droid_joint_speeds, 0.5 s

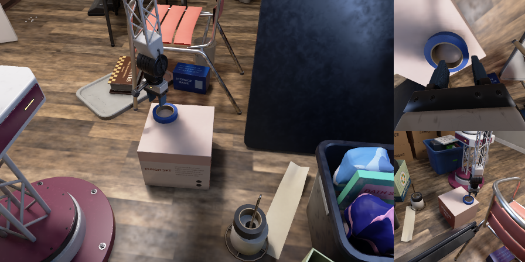R joints -57 40 50 86 -5 4 -1, 372 541 327, 1 0 -100, -90 45 -1, 48. Camera 665 -369 1125, -9 68 -73, 99 13 0

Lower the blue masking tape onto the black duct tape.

[-0.03, 0.00, 0.00, -0.01, 0.02, 0.01, 0.01, 0.49]
